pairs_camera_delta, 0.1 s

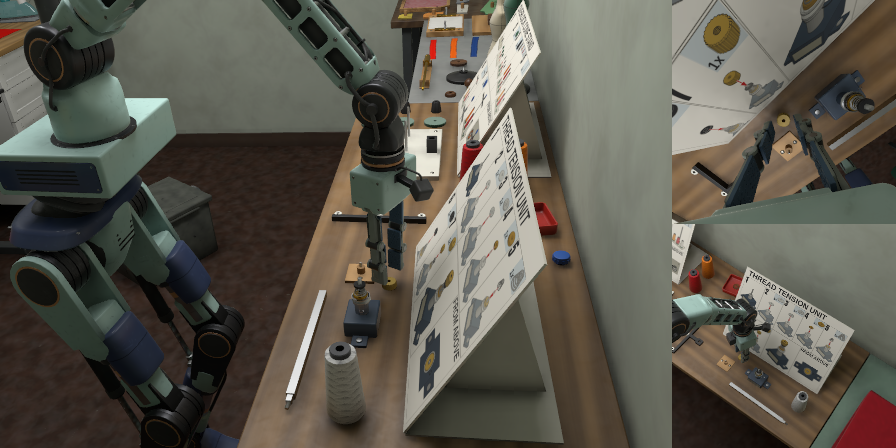R 84 64 1053, 8 85 52, -60 45 -66, 36. Base. Camera 654, -8 -85 -52

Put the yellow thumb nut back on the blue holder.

position x=+1 y=+6 z=+4 rotation rx=+0.0 ry=+0.2 rz=-0.3 | base forward=+0 left=+0 turn_left=+0.0
